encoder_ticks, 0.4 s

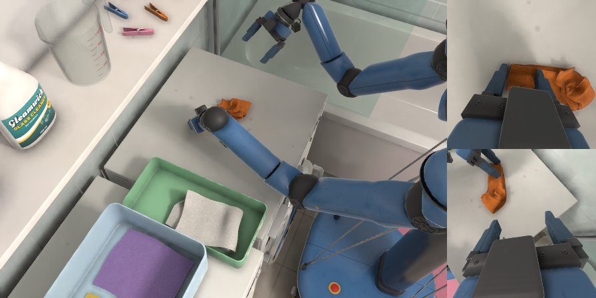R joints 23 34 102 45 -110 -58, 629 -290 998, 49 51 -71, 82 -54 17, 94. L joints -16 39 71 17 -76 -19, 725 -33 871, 45 -42 -79, -61 -79 8, 59. Torso joints 569. Base. Camera 342 693 1995, 20 -49 -85, -93 -38 0
2312,2434,3213,2559,797,1391,94,1868,2489,2858,2243,1186,1830,59,569,0,0,2048

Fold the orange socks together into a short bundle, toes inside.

2313,2434,3212,2559,797,1391,94,1861,2485,2866,2240,1181,1840,35,569,0,0,2048
